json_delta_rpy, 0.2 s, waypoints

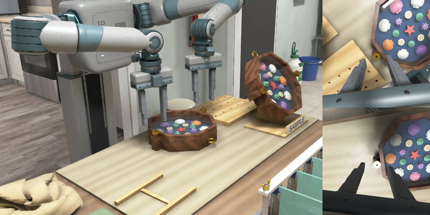R 554 -194 120, 0 1 -100, 29 96 1, 60. L 551 75 120, 0 0 -100, -45 -89 0, 52. Base. Camera 1359 -962 566, -66 66 -34, 72 69 -5

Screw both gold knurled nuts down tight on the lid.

{"right": {"position": {"x": -14.6, "y": -28.0, "z": 60.0}, "rotation": {"roll": -0.3, "pitch": -0.2, "yaw": -0.1}, "grip": 0.50}, "left": {"position": {"x": -13.7, "y": 28.5, "z": 60.0}, "rotation": {"roll": -0.2, "pitch": 0.3, "yaw": 0.5}, "grip": 0.50}, "base": {"forward": 0.2, "left": -0.1, "turn_left": 0.0}}
